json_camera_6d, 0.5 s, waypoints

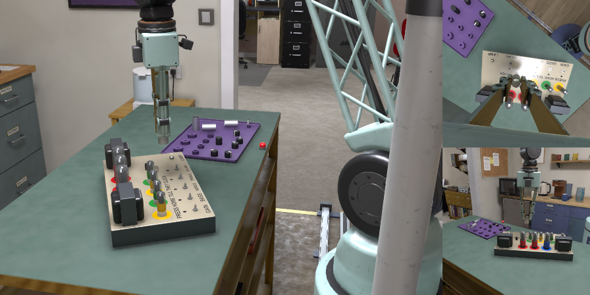R -150 -55 1251, 1 92 39, 27 37 -89, 25. Base. Camera 595, -1 -93 -37
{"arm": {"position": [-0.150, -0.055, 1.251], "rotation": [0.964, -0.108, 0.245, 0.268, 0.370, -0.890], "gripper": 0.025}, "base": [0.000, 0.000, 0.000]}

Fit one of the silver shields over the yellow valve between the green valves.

{"arm": {"position": [-0.165, -0.007, 1.176], "rotation": [0.966, -0.101, 0.240, 0.260, 0.354, -0.898], "gripper": 0.000}, "base": [0.000, 0.000, 0.000]}
